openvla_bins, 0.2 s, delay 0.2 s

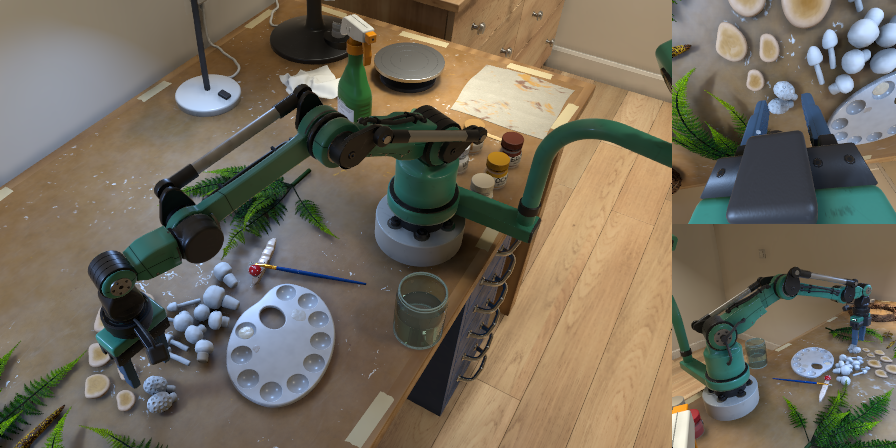R -242 181 829, 0 70 71, 63 -55 54, 38. Camera 774, 0 -70 -71

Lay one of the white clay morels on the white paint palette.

128 136 136 126 128 128 117
